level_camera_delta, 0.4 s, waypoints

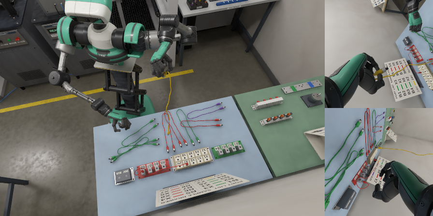R -268 995 371, 20 50 -84, 97 0 23, 14, tips 17 26 106, 17 67 108, 6 43 74, -10 40 66, -21 39 59. L -3 603 480, 39 69 -61, 85 0 53, 3, tips 19 -33 107, 18 -58 108, 7 -45 62, -10 -43 56, -22 -41 51. Base. Camera 2021, -3 88 47, 100 3 0

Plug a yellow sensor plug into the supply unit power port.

R492497493500502500500t500500500i500500500m500500500r500500499l500500500 L489502498500500500497t500494498i501506496m500500501r500500500l501500500 B500500500
